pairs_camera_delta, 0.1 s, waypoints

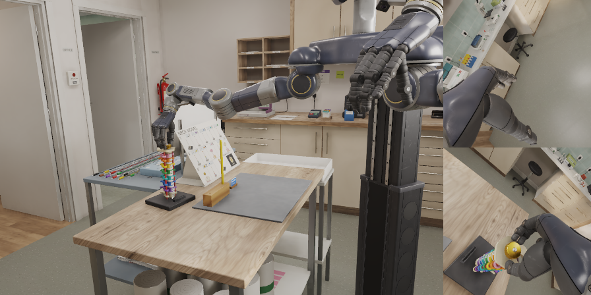R -228 -12 1469, 4 97 22, -46 22 -86, 38, tips 15 20 124, 24 73 125, 7 73 125, -10 40 66, -22 39 59. L 260 -76 576, 4 97 23, 92 -12 38, 96, tips 15 12 123, 21 -106 124, 4 -106 125, -13 -107 122, -28 -104 102. Base. Camera 565, -4 -97 -23

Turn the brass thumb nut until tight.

R: position x=+1 y=-1 z=-1 rotation rx=+0.0 ry=-4.3 rz=-1.0 grip=-1 thumb thumb_x=-2 thumb_y=+1 thumb_z=+0 index index_x=+0 index_y=-1 index_z=+0 middle middle_x=+0 middle_y=+0 middle_z=-1 ring ring_x=+0 ring_y=+0 ring_z=+0 little little_x=+0 little_y=+0 little_z=+0 | L: position x=+0 y=+0 z=+0 rotation rx=-0.1 ry=+0.0 rz=-0.1 | base forward=+0 left=+0 turn_left=+0.0
